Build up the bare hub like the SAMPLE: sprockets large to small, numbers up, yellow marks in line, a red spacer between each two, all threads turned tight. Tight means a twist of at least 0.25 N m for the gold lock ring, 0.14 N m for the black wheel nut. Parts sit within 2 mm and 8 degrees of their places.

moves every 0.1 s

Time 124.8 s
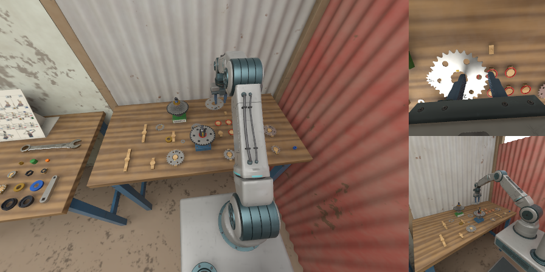C552 R524648427504600501599496517044e527558346 E493552

R474491484500481500500
R474492484500481500500
R474492484500481500500
R475492483500481500500
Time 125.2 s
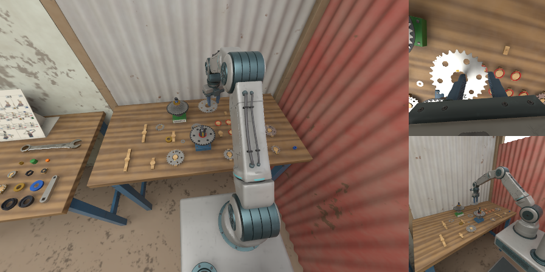C552 R513645421504600502590495543044e525551341 E493552

R474493484500481499500
R473494484500481499500
R473495484500481500500
R474495483500481500500
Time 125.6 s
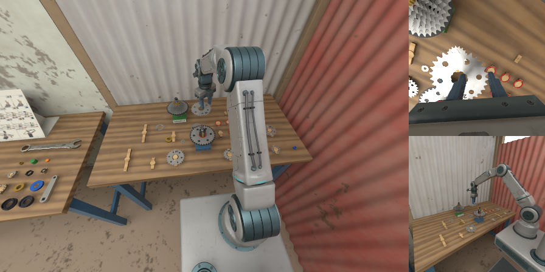C552 R502642414504600503575495566044e522547336 E493552

R474495483500481500500
R473495484501481500500
R473496484501481500500
R473496483500481500500
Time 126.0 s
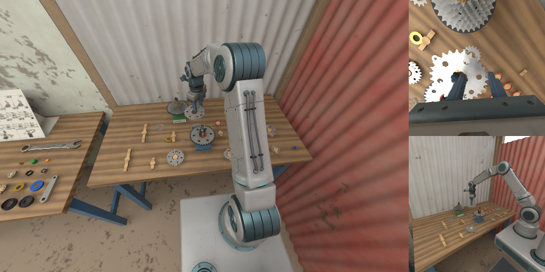C552 R491641407504600505554494584044e519543332 E493552

R473496483500481500500
R474497483500481500500
R474497483501481500500
R475498484501482500500
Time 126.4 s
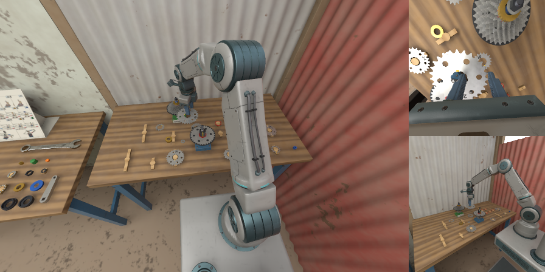C552 R480640400502600507529493596044e517541329 E493552

R484499490500489500500
hold
hold
hold
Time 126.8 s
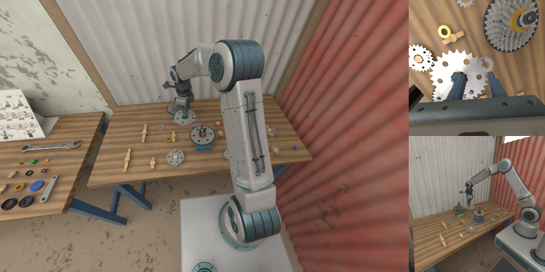C552 R477640398502600507522493597044e516540328 E493552

R489499492501492500500
R478499485501484500500
R472498482501480500500
R473499483500481500500
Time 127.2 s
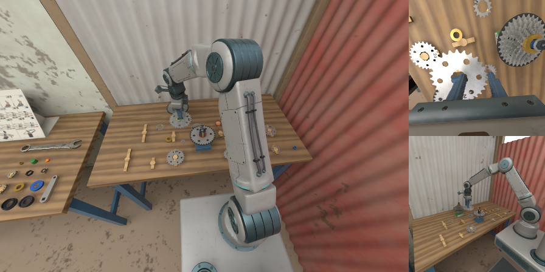C552 R469639393500600508501492600044e515539327 E493552

R473500483500481500500
R473500483501481500500
R473500483501481500500
R473500483500481501500
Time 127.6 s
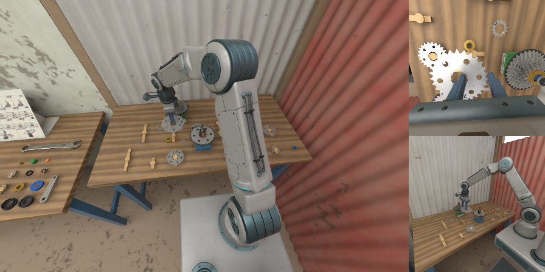C552 R457640386498600509474491596044e512539326 E493552

R474502483500481501500
R473502482501481500500
R473502482501481500500
R473502483500481500500
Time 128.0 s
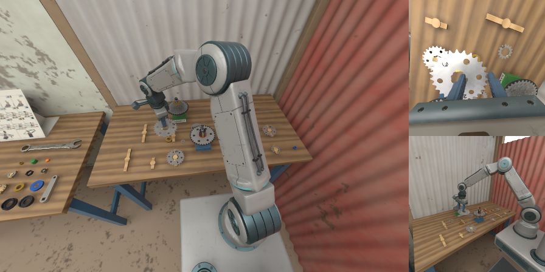C552 R446641379495600509449490585044e509540326 E493552

R474503483500481501500
R474503483500481501500
R473503482501481500500
R473504483501481500500
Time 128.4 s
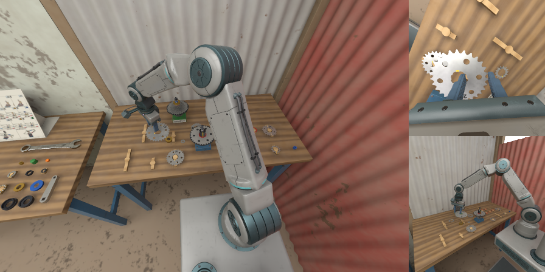C552 R435642372493599507427490568044e506542327 E493552

R473505483500481501500
R475505483500481501500
R475506483500481500500
R474506483501481500500
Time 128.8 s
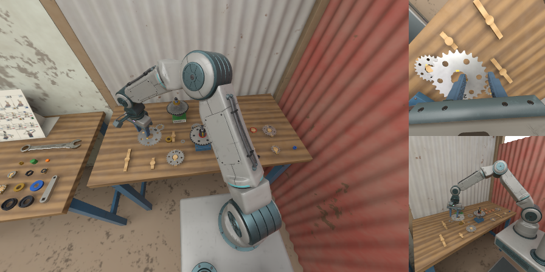C552 R424645365490599505411489545044e501546329 E493552

R474507483500481501500
R474508483500481501500
R475509483500481501500
R475509483501481501500
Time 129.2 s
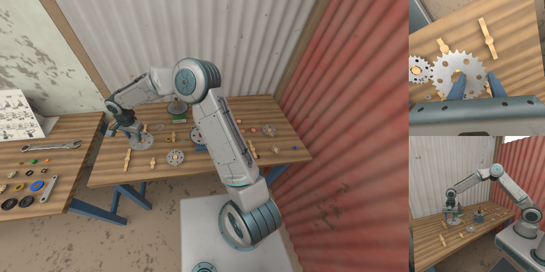C552 R413649358488599502403488519044e496551331 E493552

R476510483500481501500
R476511484500481501500
R476514485500481500500
R477515485500481500500
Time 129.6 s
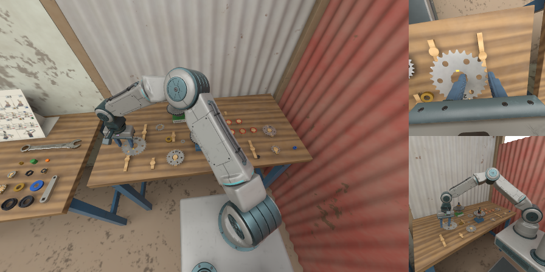C552 R403654352488599499401488491044e489558333 E493552

R479517485500481501500
R481518487500481501500
R483521488500481501500
R485523489500481501500
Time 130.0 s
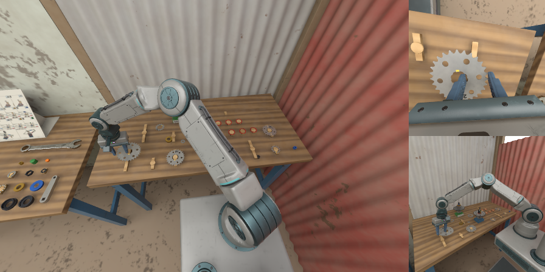C552 R395662346487599495408487464044e482567335 E493552

R489526492500482501500
R494527495500484501500
R497524498500490500500
R499518500
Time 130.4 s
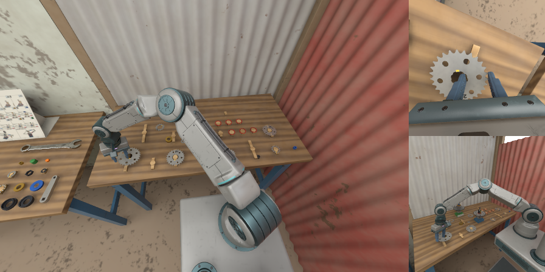C552 R392673344488599492416486447044e478576338 E493552

R500509500501499500500
R501503500
hold
hold
hold
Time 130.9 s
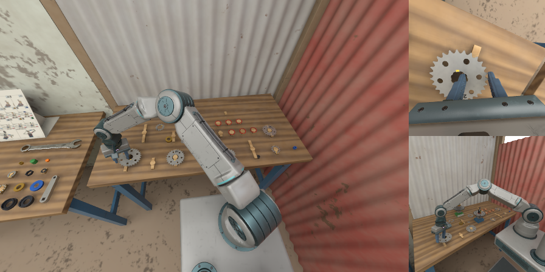C552 R393674344488599493416486447044e478577338 E493552

R501501500
R501504501499501499500
R500506501
R500505500
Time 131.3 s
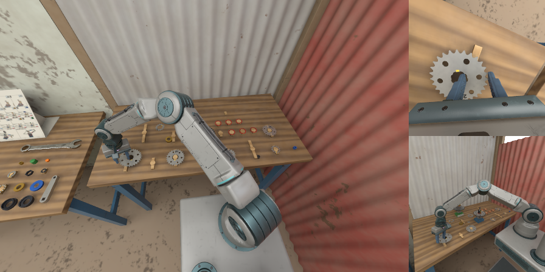C552 R393676345489599492416486448044e477579338 E493552

R500503500
R500502500
R500503500
R500503500
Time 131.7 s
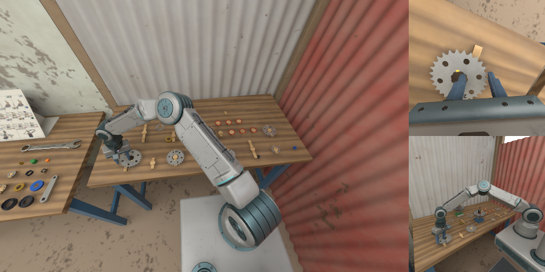C552 R392677345489599492416486448044e477579338 E493552

R500499500
hold
hold
hold
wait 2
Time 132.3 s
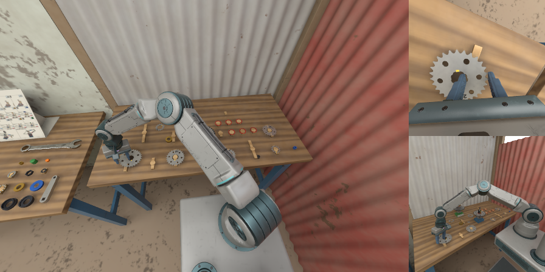C552 R392677345489599492416486448044e477579338 E493552

R501500500500500500510
R501500499500500500509
hold
hold
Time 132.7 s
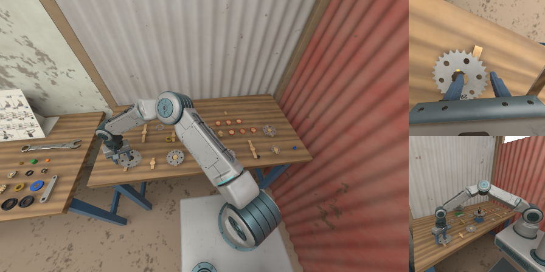C552 R393677345489599492416486448053e477579338 E493552

R500499500
R500490500
R501480500501499498497
R502481500505498493500
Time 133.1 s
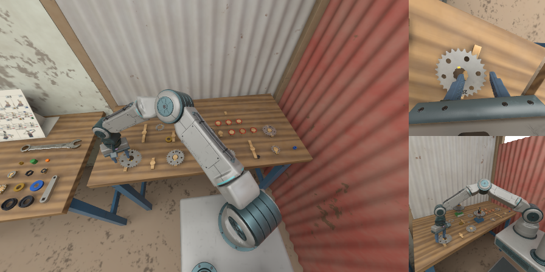C552 R393672345491599493416489447050e477577338 E493552

R502489499508496488500
R500495497510495486500
R501496497510495485500
R501497496511495485500
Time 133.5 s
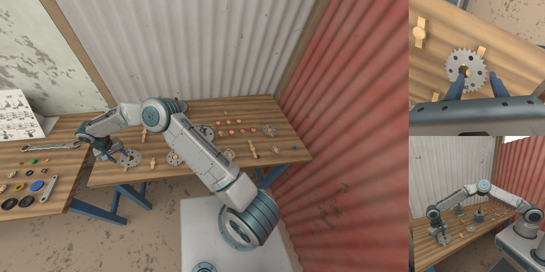C552 R393670344511599507420513442050e468577329 E493552

R500498496511495485500
R499498495511495486500
R500498496512495486500
R500498496512495486500
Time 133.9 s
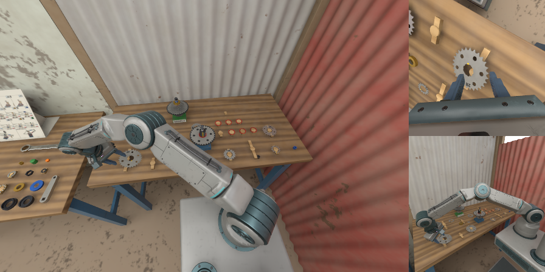C552 R393668342529592524429538440050e458581319 E493552

R499499495512495486500
R498498496513495487500
R499499496513495487500
R499499496513495487500
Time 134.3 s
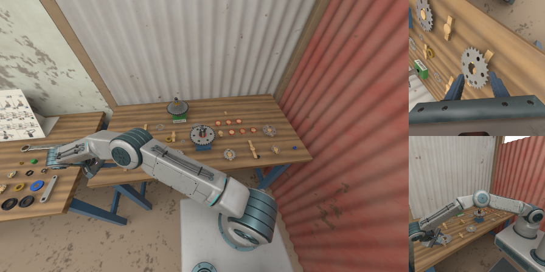C552 R392668340544579542443561445050e449589308 E493552

R499499496513495487500
R499499497513495488500
R499500498513495489500
R499504499510497491500
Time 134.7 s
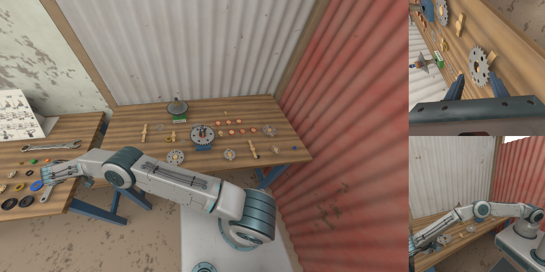C552 R391668339552562559458578454050e443599298 E493552

R499507499507498494500
R500506500
hold
R501500500
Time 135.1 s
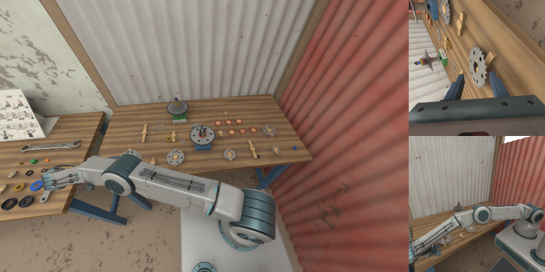C552 R391669339554558562462582457050e441605295 E493552

R501500500500500500500
R500501500
R500504502
R500508503
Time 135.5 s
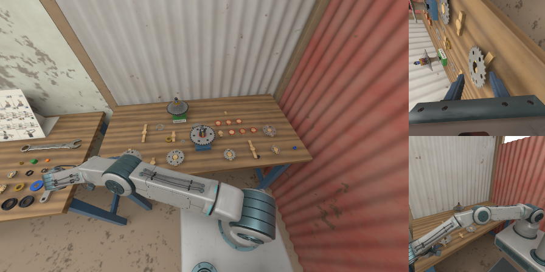C552 R391671340554558562462582457050e441605295 E493552

R500510503500500499500
R501509502
R501505501
hold
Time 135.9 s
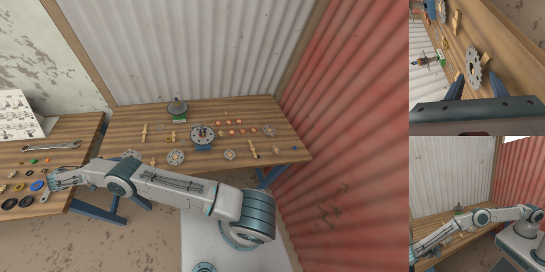C552 R391674340554557562462582457050e441609294 E493552

hold
R500500500
hold
R502500502500500501500
R505500505
R506500507
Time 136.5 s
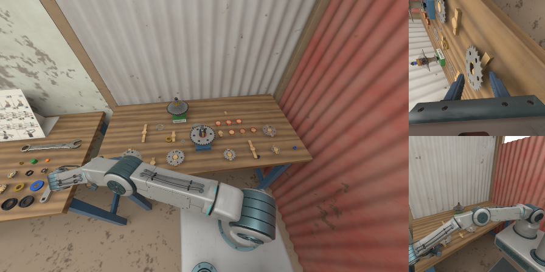C552 R392674341554557562462582457050e442607296 E493552

R507499508
R507499507
R506499507
R504499505
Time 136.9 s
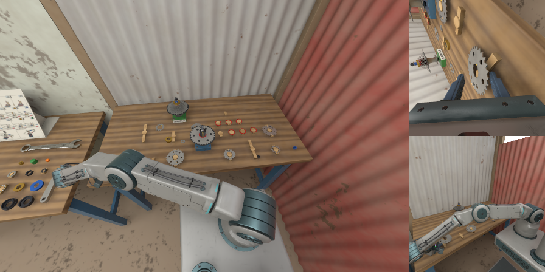C552 R395674344554558562462582457050e443604298 E493552

R502497502
R502494501
R502491502
R502490502
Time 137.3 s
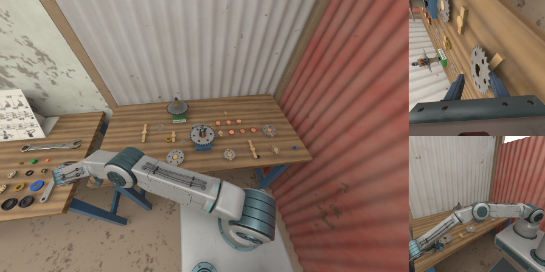C552 R395672345554558562462582457050e443601299 E493552

R502490502
R503492502
R503495502
R501497502
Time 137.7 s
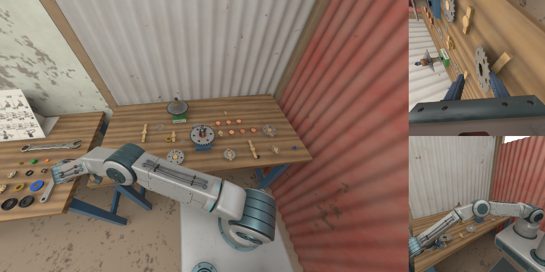C552 R396669346554558562462582457050e444598300 E493552

hold
hold
hold
R500498499505500496500
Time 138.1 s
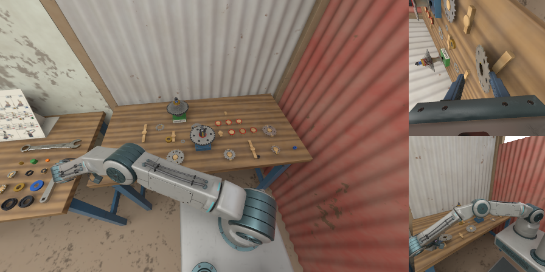C552 R396668346554557562462582457050e444598300 E493552

R500497499510500492500
R499497498513500490500
R499497499513501490476
R499502497508501494500
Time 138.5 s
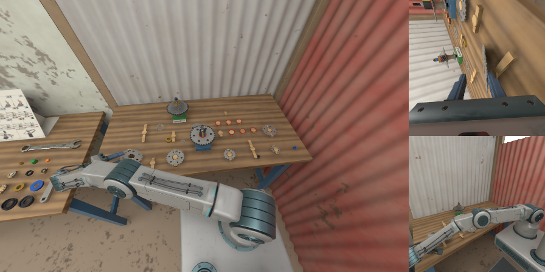C552 R396667345561538569474592473028e441610294 E493552

R498510496503500497465
R497512497
R497512497
R498507498
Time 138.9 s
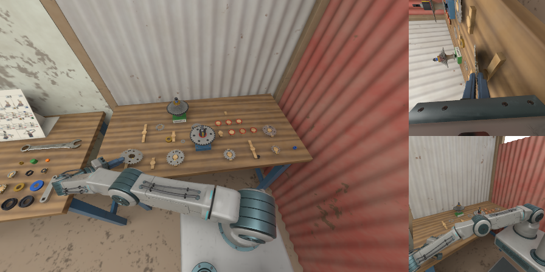C552 R395672344561537570475593473004e440619290 E493552

hold
hold
R500500500500500501495
hold
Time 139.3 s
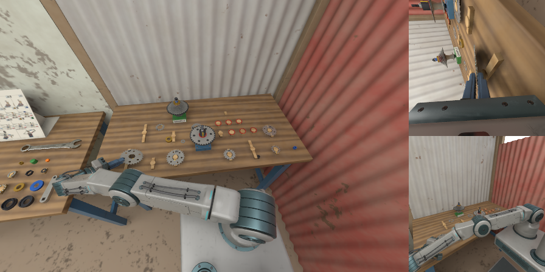C552 R394672344561537570474593474001e440620290 E493552

R501497500500500500500
R501487500
R502474500501502499500
R507460502501504499500
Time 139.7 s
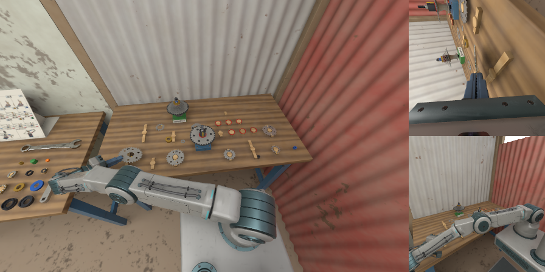C552 R395665344563536569475593475001e440615291 E493552

R514454503502505498500
R523452506502506498500
R531457507502506497500e510444504
R537462510502506497500e512443496
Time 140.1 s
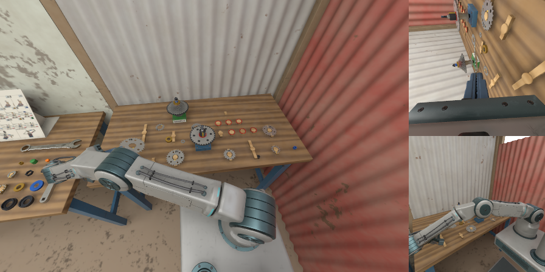C552 R405647347569532565476595479001e443594294 E493552

R542466510502507498500e514447497
R546471512502507498500
R548476514502507497500
R550481514502507497500
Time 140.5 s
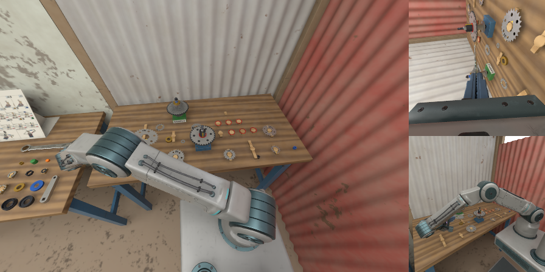C552 R425636352576528559477596484001e450574295 E493552

R550484513502506497500
R551487514502506497500
R551489514502506497500
R552491515502507497500
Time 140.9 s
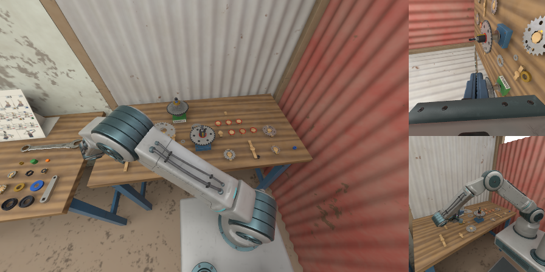C552 R446630357582523553480597488001e458562299 E493552

R552493514501507497500
R552496514501507497500
R552498514502506497500
R552501515502506497500
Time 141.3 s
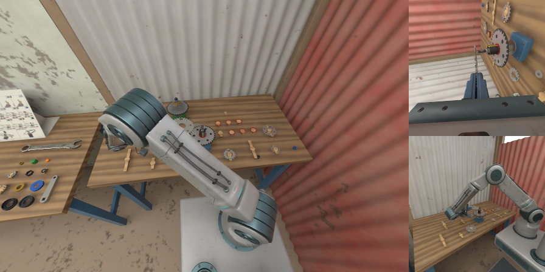C552 R468629363587519545483598492001e466555303 E493552

R551504514501506497500
R549509513501507497500
R542514511501506497500
R528521507501504498500
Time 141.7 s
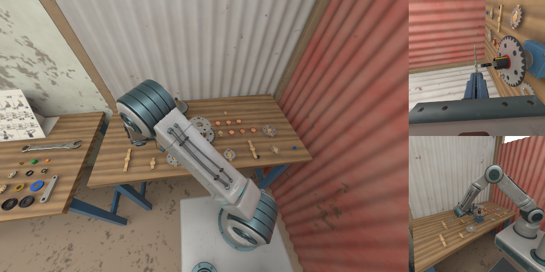C552 R487634368592515537486599495001e470554309 E493552

R514526504500503499500
R504524501500501499500
R501518500e491514502
R500509499
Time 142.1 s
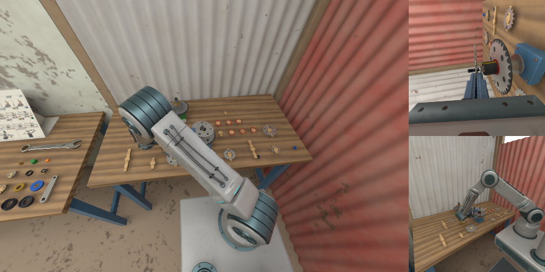C552 R489642369592514536487599495001e467560313 E493552

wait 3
R500500500
hold
R501503502500501500500
R501506503
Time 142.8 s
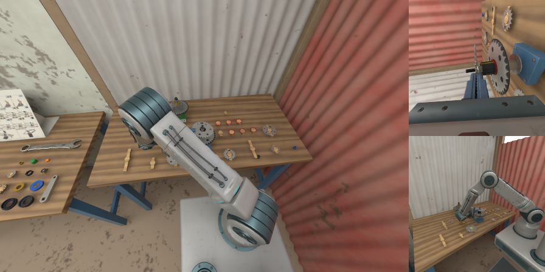C552 R489643369592514536487599495001e467561313 E493552

R502508503
R502506501
R501503500
R500502499
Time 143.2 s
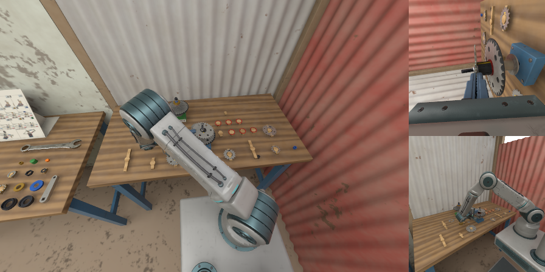C552 R489645370592514535487599495001e466563314 E493552

R498501500
R496501500
R495501500
R495501499500500500500
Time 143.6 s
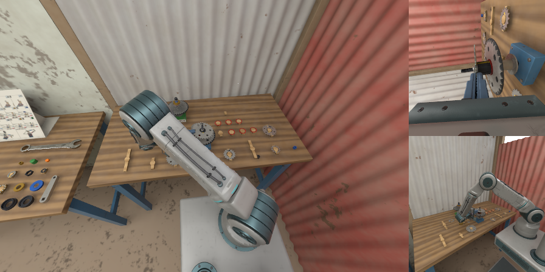C552 R488646370593513535487599495001e465564315 E493552

R495501499500499499500
R497502498501499499500
R497502498501499498500
R498501497501500498500
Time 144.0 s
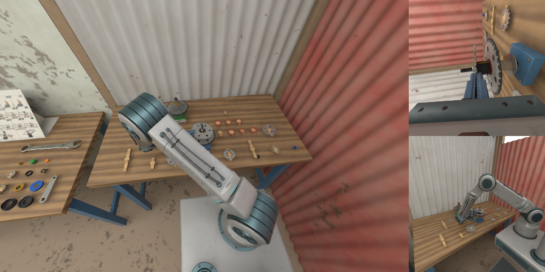C552 R488646369593510536490599496001e464565314 E493552

R498501497501500498500
R498501496
R497501497501499498500
R497502498501499498500
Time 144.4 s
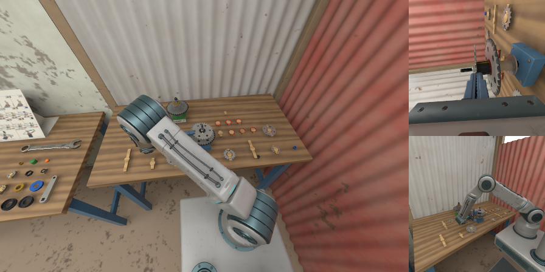C552 R488647369592507537493600498001e463567314 E493552

R497502499501501497500
R497503501500504497500
R498503500501503496500
R499504499502499496500
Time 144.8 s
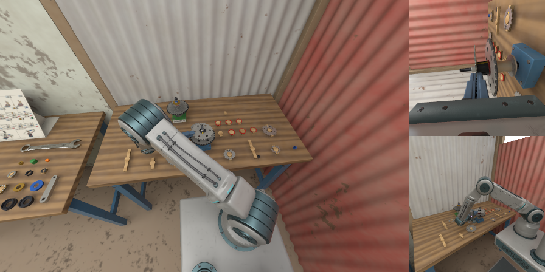C552 R488648369594502535498600500001e461571315 E493552

R500504499501498497500
R501503500
hold
hold
hold
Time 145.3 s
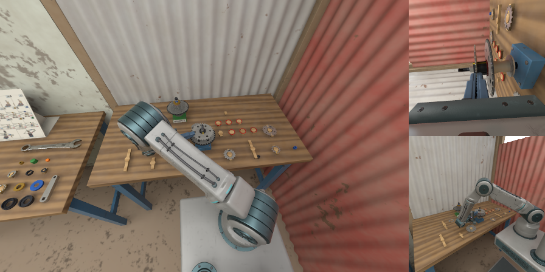C552 R488649369593500536500600500001e460572315 E493552

R501499500
R501500500
R500504499
R499507499
R499505499
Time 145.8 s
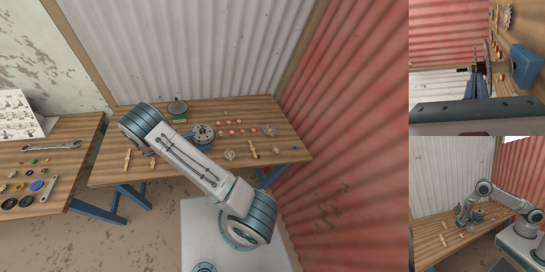C552 R488650369593500536500600500001e460573315 E493552

hold
hold
R500500500500500500511
hold
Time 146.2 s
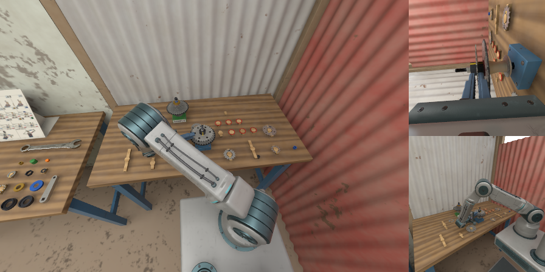C552 R488651369593500536500600500012e460574316 E493552

hold
R500500500
R498500499
R488500495
